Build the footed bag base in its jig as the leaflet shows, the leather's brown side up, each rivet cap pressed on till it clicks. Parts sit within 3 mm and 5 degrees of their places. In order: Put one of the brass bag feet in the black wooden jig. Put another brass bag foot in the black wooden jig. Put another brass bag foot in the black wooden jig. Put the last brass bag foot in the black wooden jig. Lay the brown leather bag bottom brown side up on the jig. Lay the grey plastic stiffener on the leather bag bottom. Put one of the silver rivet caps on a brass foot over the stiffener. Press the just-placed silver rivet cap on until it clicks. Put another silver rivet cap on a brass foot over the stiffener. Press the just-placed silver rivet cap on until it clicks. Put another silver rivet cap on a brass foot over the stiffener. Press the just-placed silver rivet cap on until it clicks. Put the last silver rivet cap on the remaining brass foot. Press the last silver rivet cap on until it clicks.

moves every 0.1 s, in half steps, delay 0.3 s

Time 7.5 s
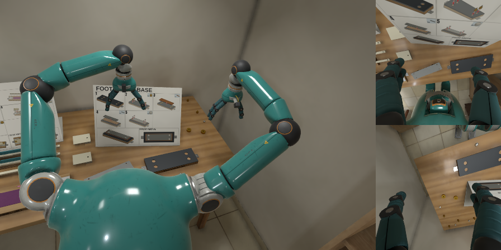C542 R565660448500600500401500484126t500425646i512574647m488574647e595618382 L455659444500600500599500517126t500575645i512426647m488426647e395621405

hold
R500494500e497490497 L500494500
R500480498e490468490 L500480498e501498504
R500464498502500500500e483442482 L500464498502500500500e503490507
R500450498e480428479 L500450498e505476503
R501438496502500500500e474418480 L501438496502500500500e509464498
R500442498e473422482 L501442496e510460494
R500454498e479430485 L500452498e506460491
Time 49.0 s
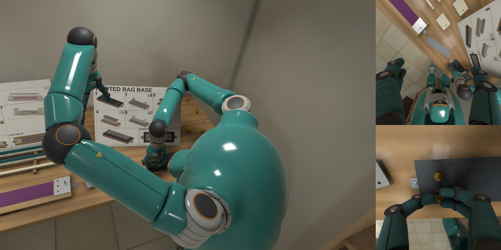C542 R493718416500600500592500540007t500486630i512510630m488510631e518644485 L439631401500600500536500593126t500575645i512426647m488426647e451598332

R501502502
R502506504
R502508504
R501508502
R500508500
R500508500
R500508500
R500508500
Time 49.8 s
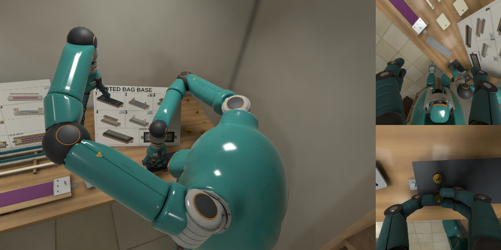C542 R494720417500600500592500540007t500486630i512510630m488510631e518645485 L439631401500600500536500593126t500575645i512426647m488426647e451598332

R500498500
hold
hold
hold
hold
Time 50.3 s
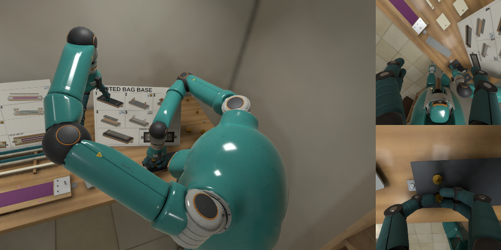C542 R494721416500600500592500540007t500486629i512510630m488510630e518645485 L439631401500600500536500593126t500575645i512426647m488426647e451598332

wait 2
Rt500501500i500499500m500499500
Rt500499500i500501500m500501500
Rt500497500i500503500m500503500
Rt500496500i500504500m500504500
Rt500495500i500506500m500506500
Ri500506500m500506500
Rm500505500
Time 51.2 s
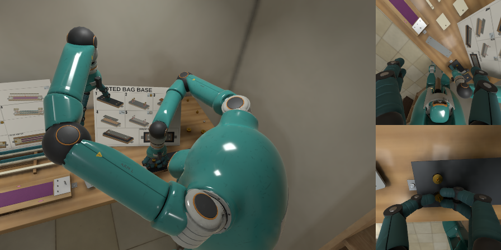C542 R494720416500600500592500540010t500485630i512511631m488511630e518645485 L439631401500600500536500593126t500575645i512426647m488426647e451598332

hold
hold
Ri500501500
hold
hold
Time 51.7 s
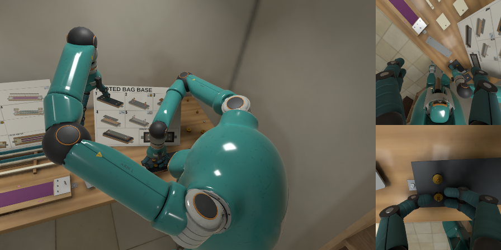C542 R494721416500600500592500540022t500480630i512519631m488519631e518645485 L439631401500600500536500593126t500575645i512426647m488426647e451598332

hold
R500482500t500498500i500502500m500502500
R501462502500502500500
R503434514500508500500
R509416529500514500500
R517418547500524500500
R523430562500534500500
R524438570499538498500
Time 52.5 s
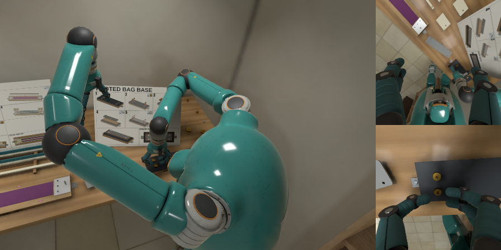C542 R494710418500600500593500537026t500478630i512521631m488521631e521637488 L439631401500600500536500593126t500575645i512426647m488426647e451598332

R525442572499538498500e590442535
R525444572500538500500
R524444570500538500500
R525444572499538498500
R525444572501538497500
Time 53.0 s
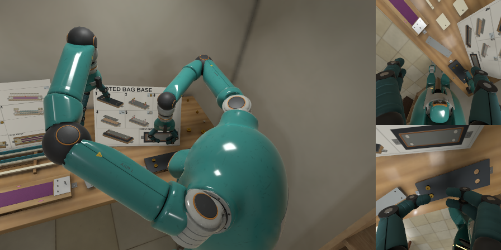C542 R500694434500600500600500509026t500478630i512521631m488521631e539625497 L439631401500600500536500593126t500575645i512426647m488426647e451598332

R525442572502538499500
R525442572500538500500
R525442572500538500500
R524444570500538500500
R525446572502538499500
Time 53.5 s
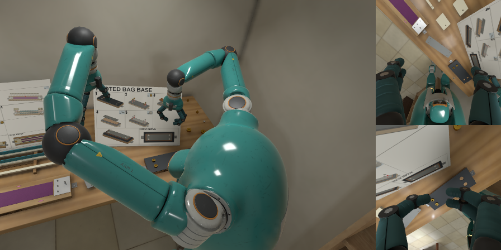C542 R507677455500600500596500470026t500478630i512521631m488521631e569611499 L439631401500600500536500593126t500575645i512426647m488426647e451598332

R525446572501538497500
R525450572499538498500
R525458572500538500500
R524468574502538499500
R524476579502538499500
